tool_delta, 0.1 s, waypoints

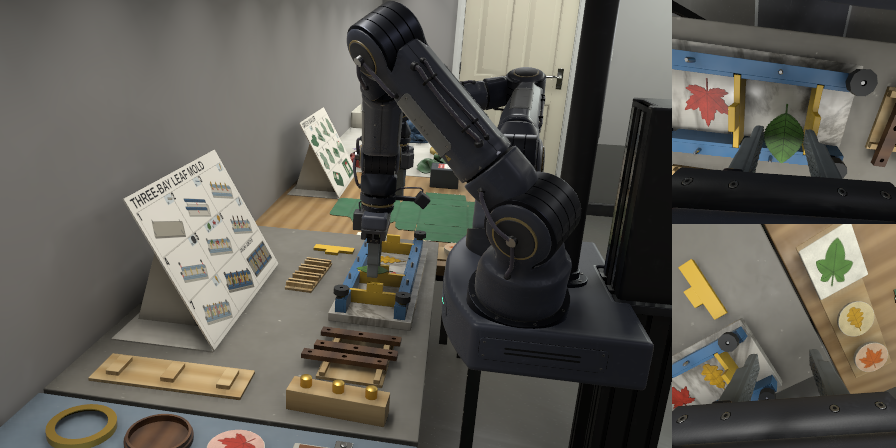R 159 438 1587, 0 100 1, 57 -1 82, 57. L 93 484 1215, 0 100 -1, -16 -1 -99, 45. Base. Camera 570, 1 31 95, 100 -3 0

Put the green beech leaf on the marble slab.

R500499500501500499500 L508487507501499505499 B500500500
